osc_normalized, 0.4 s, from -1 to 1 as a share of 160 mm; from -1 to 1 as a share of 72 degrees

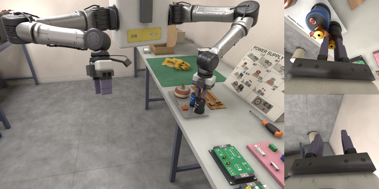R 485 -329 1110, 40 -8 -91, 90 24 37, 46. L 446 159 962, 0 0 -100, 87 49 0, 18. Base. Camera 1048 -411 1429, -79 33 -52, 38 92 0

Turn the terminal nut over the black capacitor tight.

[0.000, 0.000, 0.000, 0.000, 0.000, 0.000, 0.02, 0.000, 0.004, 0.000, 0.001, 0.000, -0.008, 0.30, 0.000, 0.000, 0.000]
